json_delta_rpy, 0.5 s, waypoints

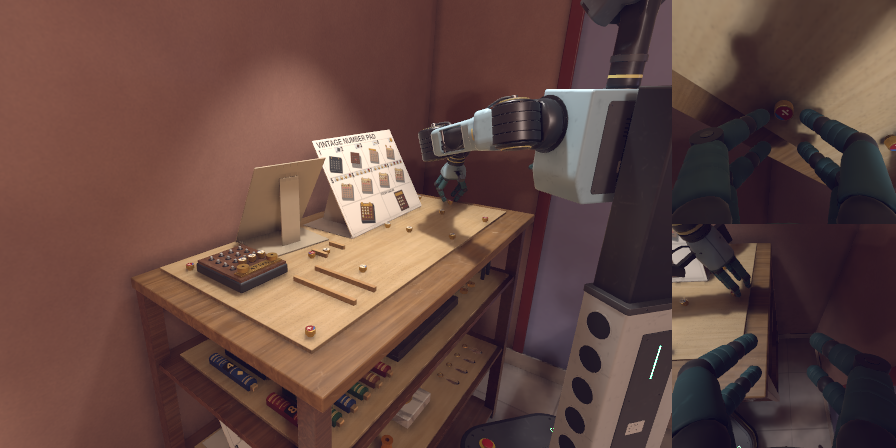R 481 -193 149, 65 46 -61, 58 -82 0, 49, tips 19 -32 131, 19 32 131, -19 32 131, -19 -32 131. L 618 61 37, 25 -5 -97, 17 98 0, 27, tips 19 22 131, 19 -21 131, -19 -21 131, -19 22 131. Base. Camera -672 802 418, 92 -22 -33, -23 -97 0

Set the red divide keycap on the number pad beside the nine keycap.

{"right": {"position": {"x": 0.1, "y": -0.3, "z": -0.1}, "index": {"index_x": 0.0, "index_y": 0.1, "index_z": -0.1}, "middle": {"middle_x": 0.0, "middle_y": 0.1, "middle_z": -0.1}, "ring": {"ring_x": 0.0, "ring_y": -0.8, "ring_z": 0.0}}, "left": {"position": {"x": -0.6, "y": 0.5, "z": -6.5}, "rotation": {"roll": 0.0, "pitch": 0.1, "yaw": -0.1}, "grip": 0.12, "thumb": {"thumb_x": 0.0, "thumb_y": -7.5, "thumb_z": 0.0}, "index": {"index_x": 0.0, "index_y": 7.5, "index_z": 0.0}, "middle": {"middle_x": 0.0, "middle_y": 8.3, "middle_z": 0.0}, "ring": {"ring_x": 0.0, "ring_y": -7.2, "ring_z": 0.0}}, "base": {"forward": -0.1, "left": 0.0, "turn_left": 0.0}}
